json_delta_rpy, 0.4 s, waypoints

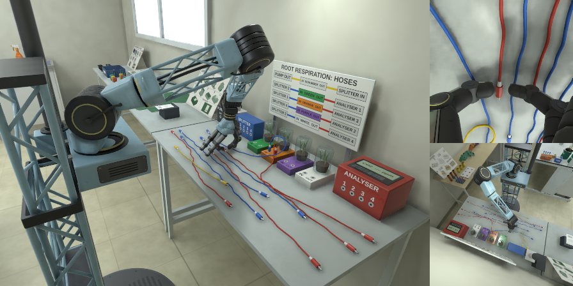R 666 219 21, -5 9 -99, -100 2 5, 22, tips 0 -24 158, 30 125 157, 0 22 160, -30 125 157. Base. Camera -23 -839 659, 46 78 -43, 86 -51 0

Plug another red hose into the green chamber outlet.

{"arm": {"position": {"x": 0.7, "y": -0.4, "z": -13.6}, "thumb": {"thumb_x": 0.0, "thumb_y": 0.2, "thumb_z": 0.0}, "index": {"index_x": 0.0, "index_y": 0.3, "index_z": -0.2}, "middle": {"middle_x": 0.0, "middle_y": -0.1, "middle_z": 0.1}}}
